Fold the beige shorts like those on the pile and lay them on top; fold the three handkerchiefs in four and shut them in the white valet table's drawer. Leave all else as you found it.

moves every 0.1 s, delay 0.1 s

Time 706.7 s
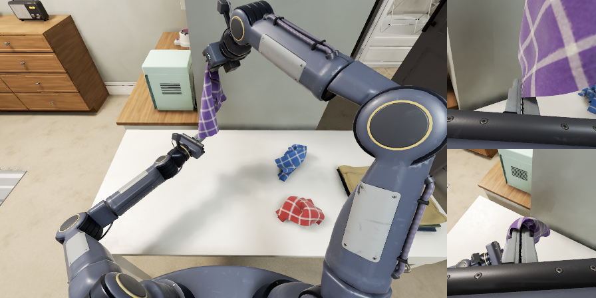C549 R492578400463571560585499553002e559547301 L483650407560500580580500440002e394655304 E500549

hold
hold
hold
hold
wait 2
R512500498 L492490495497500503500
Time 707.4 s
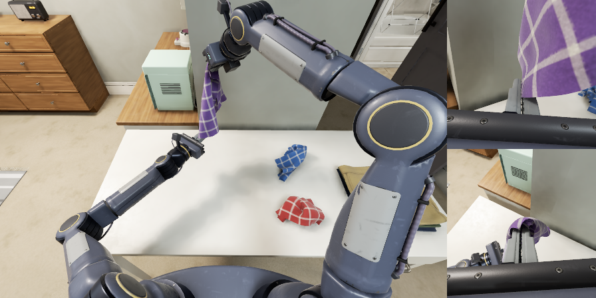C549 R492578400463571560585499553002e559547301 L483650407560500580580500440002e394655304 E500549

R523502496501501501500 L482481492493501506500
R529503495502501501500 L478475490491501507500e469425502
R527504495502501501500 L480476490491501507500
R526505496501501501500 L481476490492502507500
R524506496501501501500 L483476490492502507500
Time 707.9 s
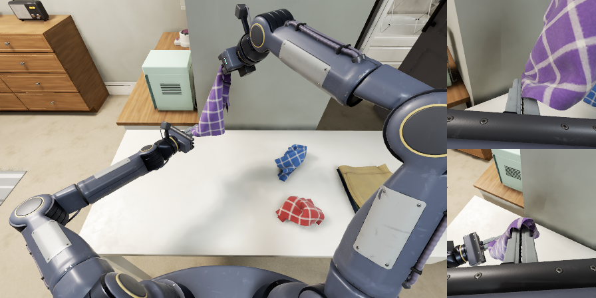C549 R502579399463569562585499552002e566545296 L475642404560514579579500439002e383628305 E500549

R523506495501501501500 L486476490491502507500
R522507494502501501500 L487475490491501507500
R520507494502501501500 L488475490491501507500
R517508494501501501500 L490475490491502508500
R515508494501501501500 L492474491491502508500
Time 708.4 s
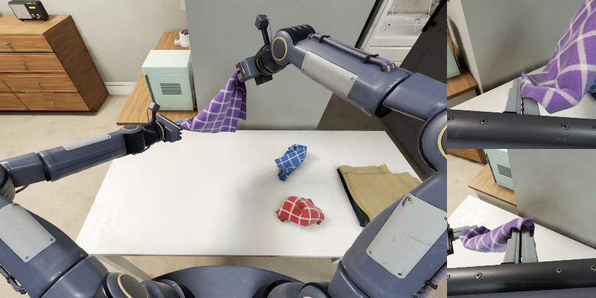C549 R514583397463566565586499550002e573544290 L467629399560533573577500437002e385584299 E500549

R513509493501501501500 L494473491492501507500
R510509492501501501500 L497473490492501507500
R507510492 L499473490491501507500
R506511493501500500500 L500474490491500508500
R505513492 L500474490491500508500
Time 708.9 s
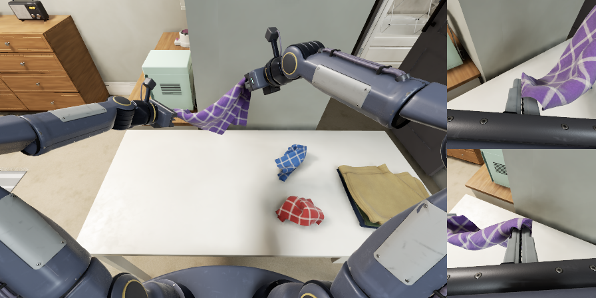C549 R519588394463565567587500549002e576543285 L464616395556552565576500435002e408551290 E500549

R505514491 L500475489491500508500
R504515491 L501474489491500508500
R504515491 L503473489491500508500
R504516491 L503473489491499507500
R504518491 L505473489491499507500
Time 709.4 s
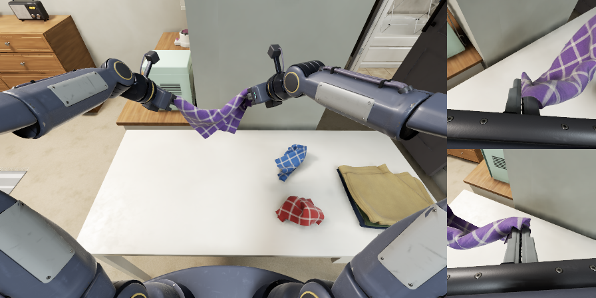C549 R522597390463564567587500549002e578542282 L465601389546571554576501435002e421541283 E500549

R503519490 L506473489491500507500
R503520490 L508472489491501508500
R503521490 L509471489491500508500
R502521490 L512472488491500507500
R502520490 L513473489492500507500
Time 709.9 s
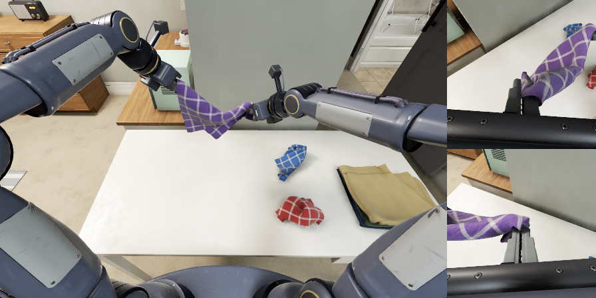C549 R523608385463564567587500549002e579542281 L469586384535584542576500435002e428539283 E500549

R501512493 L508483493495500505500
L503493496
hold
R499499499
hold
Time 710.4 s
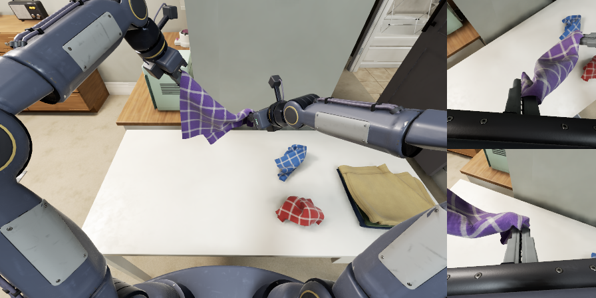C549 R524613383463564567587500549002e579542281 L471580381530588536576501435002e432539285 E500549

hold
hold
R499500499
hold
hold
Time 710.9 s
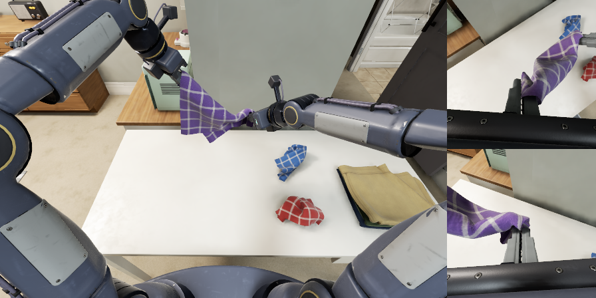C549 R524613384463564567587500549002e579542281 L471580381530588536576501435002e432539285 E500549

hold
hold
hold
hold
hold
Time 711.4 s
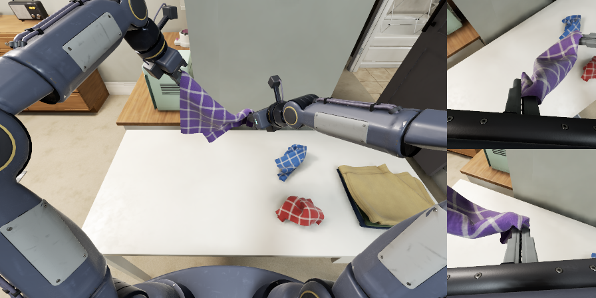C549 R524613384463564567587500549002e579542281 L471580381530588536576501435002e432539285 E500549

hold
hold
hold
hold
hold
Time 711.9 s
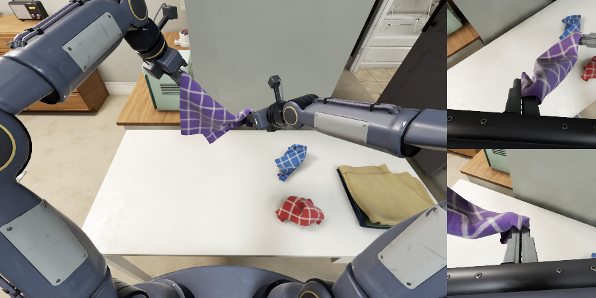C549 R524613384463564567587500549002e579542281 L471580381530588536576501435002e432539285 E500549

R500499499500500500528
hold
hold
hold
hold
hold
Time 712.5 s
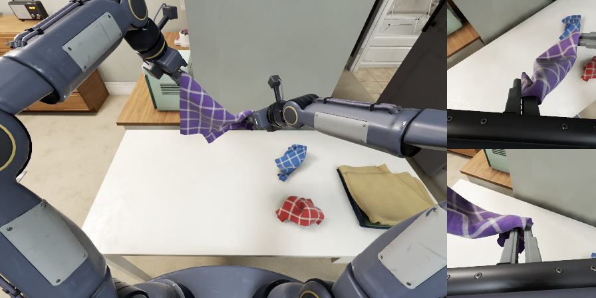C549 R524613384463564567587500549015e579542281 L471580381530588536576501435002e432539285 E500549

R499499499500500500521
hold
hold
hold
R500499499500500500510
